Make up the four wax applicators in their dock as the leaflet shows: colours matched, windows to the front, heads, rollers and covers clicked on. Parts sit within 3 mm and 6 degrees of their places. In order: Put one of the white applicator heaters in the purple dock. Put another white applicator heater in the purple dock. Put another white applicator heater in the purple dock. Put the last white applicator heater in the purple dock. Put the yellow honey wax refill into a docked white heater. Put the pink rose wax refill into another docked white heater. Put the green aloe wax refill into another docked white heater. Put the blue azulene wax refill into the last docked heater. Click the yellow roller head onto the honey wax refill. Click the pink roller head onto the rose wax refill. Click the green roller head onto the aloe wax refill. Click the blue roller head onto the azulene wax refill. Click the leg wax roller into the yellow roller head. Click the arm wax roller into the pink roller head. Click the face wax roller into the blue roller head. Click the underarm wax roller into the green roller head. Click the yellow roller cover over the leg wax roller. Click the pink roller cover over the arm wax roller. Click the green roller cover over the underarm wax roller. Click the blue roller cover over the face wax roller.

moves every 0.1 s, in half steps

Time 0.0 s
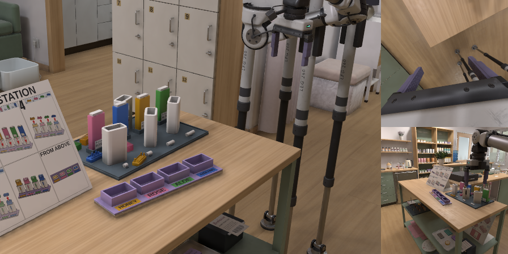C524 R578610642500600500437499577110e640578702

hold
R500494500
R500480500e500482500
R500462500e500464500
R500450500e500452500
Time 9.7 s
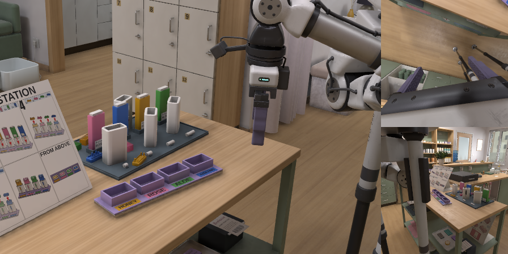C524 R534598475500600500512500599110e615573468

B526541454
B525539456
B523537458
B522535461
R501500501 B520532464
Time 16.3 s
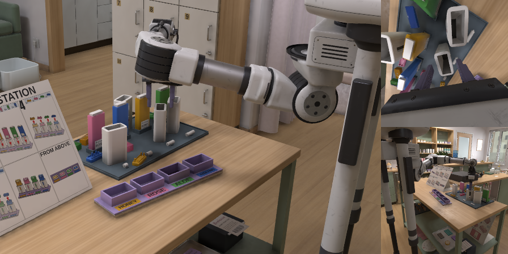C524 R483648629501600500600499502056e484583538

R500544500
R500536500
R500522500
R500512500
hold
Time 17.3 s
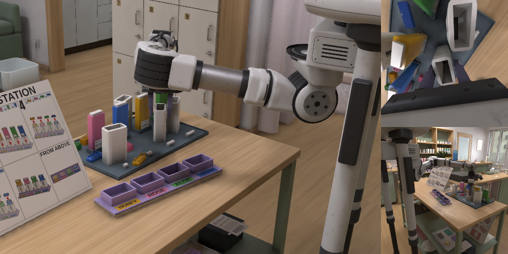C524 R483655629501600500600499502037e483588538

R500500500500500500460
R500500500500500500490
R500500500500500500490
R500500500500500500490
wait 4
R500484497
R498466490500502500500e504474490
R495448468500508500500
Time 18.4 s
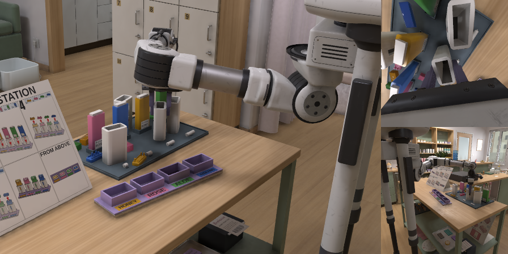C524 R483652628501600500600499501037e484586538

R491442441500516500500
R486454414500522500500
R482472398500528500500e517490402
R483488391500530500500e523496396
R483494388499530499500e528500396
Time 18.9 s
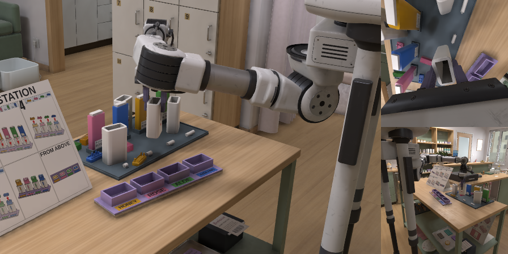C524 R480643607500600500598500482037e487582517

R484496387499530499500e534506396
R483496388499530499500e540508399
R483496388499530501500e545510402
R483496388499530501500e550514406
R483496388500530500500e555510412
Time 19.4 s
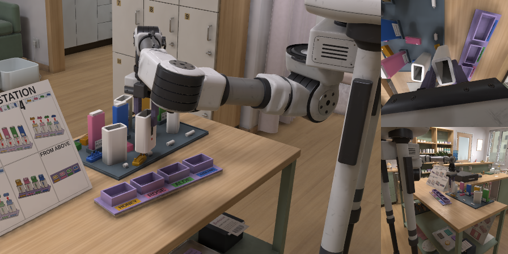C524 R476642582500600500591500459037e497584492

R483496388499530499500e558510417
R483496388499530499500e561512423
R484496390500530500500e564514428
R484498390500530500500e567518431
R485498396500528500500e564516440
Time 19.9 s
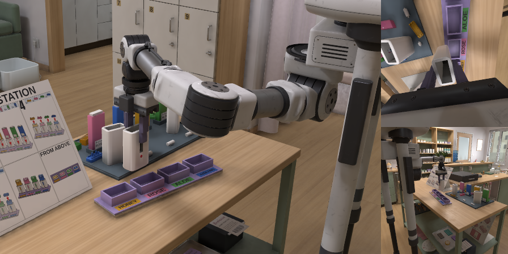C524 R471641552501600501576500435037e513588472

R488498418499522499500e548508460
R492498445499516499500
R495498473
hold
hold
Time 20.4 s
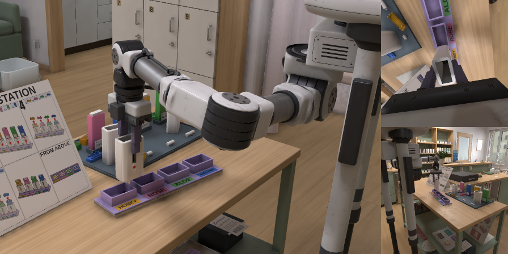C524 R469641539501600500567499426037e521589466

hold
hold
R497502497
R493506493
R486510486501500501500
R481514482
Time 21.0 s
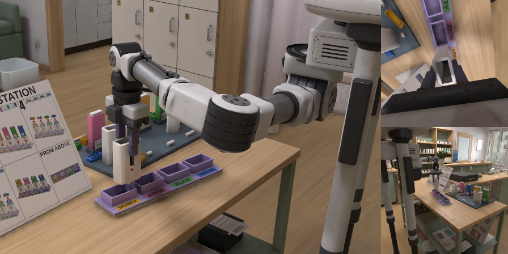C524 R468642538501600500567500426037e521590465

R479514479
R480514480
R484512485
R489510489
R494512494
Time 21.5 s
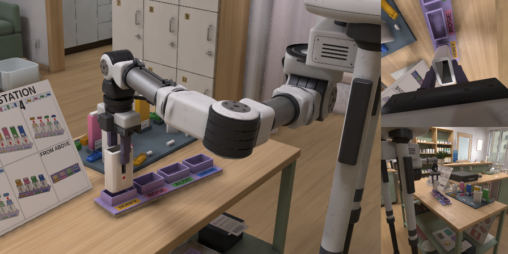C524 R463646534501600501568500426037e521593465

R499516499
R500524500e500504500
R500528500
R500526500
R500520500
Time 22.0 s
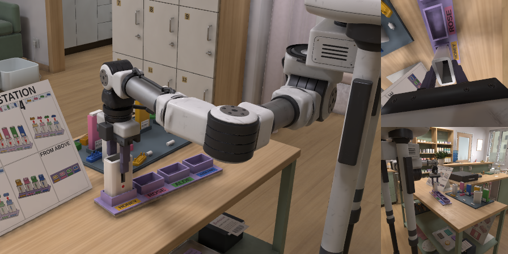C524 R463652534500600501568500426037e521595464

R500516500
R500512500
hold
hold
R500504500500500500514
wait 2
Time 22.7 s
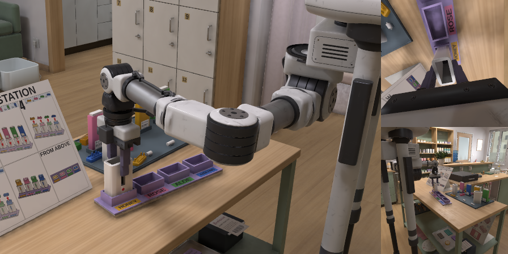C524 R463654534500600501568500426037e521596465

hold
hold
hold
R500496500500500500496
R500482500
R499464501
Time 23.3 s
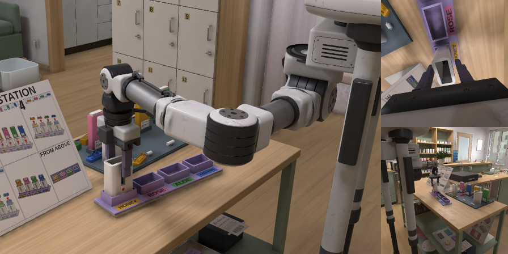C524 R463653534501600501568500426051e521596464

R500444506
R500434514500498500500e493460510
R498444540500496500500
R492464571500492500500
R490484596500490500500
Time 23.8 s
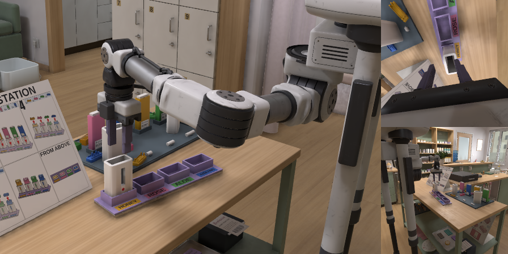C524 R462640541500600500570500428047e517589469

R489494609500488500500e430486566
R489496612500488500500e430482574
R489496615500488500500e433484580
R490496613500488500500e437488584
R490496613501488501500e442494588
